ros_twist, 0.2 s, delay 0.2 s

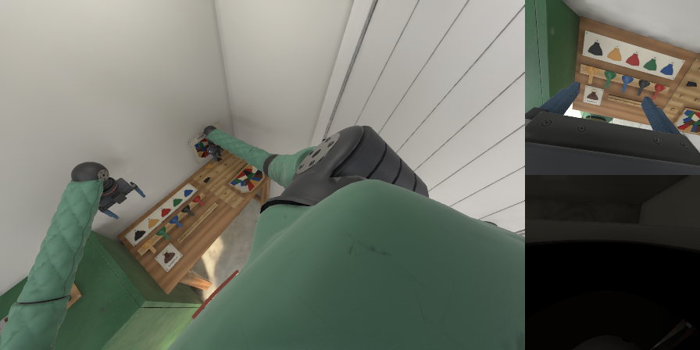R 826 -579 38, 0 0 -100, 23 -97 0, 41. L 763 -35 262, 0 0 -100, 0 -100 0, 110. Base. Camera 108 -66 930, 34 -50 -80, -83 -57 1

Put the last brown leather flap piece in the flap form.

right_twist: {linear: {x: -0.002, y: -0.003, z: -0.019}, angular: {x: 0.00, y: 0.00, z: 0.00}}
right_gripper: {position: 0.041}
left_twist: {linear: {x: 0.000, y: 0.000, z: 0.000}, angular: {x: 0.00, y: 0.00, z: 0.00}}
left_gripper: {position: 0.110}
cmd_vel: {linear: {x: 0.000, y: 0.000}, angular: {z: 0.00}}
